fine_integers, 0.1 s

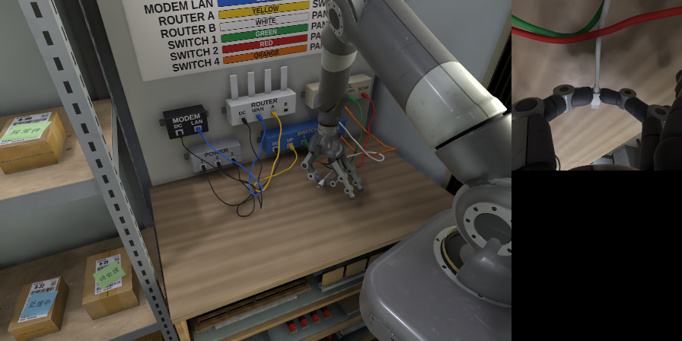R 567 -188 53, -12 11 -99, -95 -31 8, 7, tips 0 -17 156, 30 114 166, 0 14 159, -30 113 166. Base. Camera 2 438 711, 68 -44 -59, -56 -82 -4
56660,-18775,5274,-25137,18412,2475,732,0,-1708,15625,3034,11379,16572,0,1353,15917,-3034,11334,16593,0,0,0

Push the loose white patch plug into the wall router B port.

56649,-18835,8823,-25143,18420,2549,0,0,155,14510,3034,10583,17069,0,-1657,13777,-3034,10535,17096,10,0,2
